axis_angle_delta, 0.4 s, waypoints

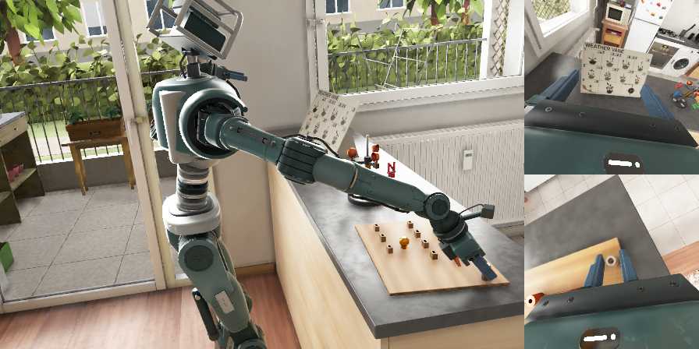R 571 -600 32, 58 -19 -79, -32 -95 -1, 28. L 274 554 371, 95 -7 -29, -7 -100 -1, 110. Base. Camera -75 -1347 612, 19 92 -33, 97 -23 -9

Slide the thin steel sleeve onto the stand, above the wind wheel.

right position: 0.0 0.0 -0.1; gripper: 0.0
left position: 0.0 0.0 0.0
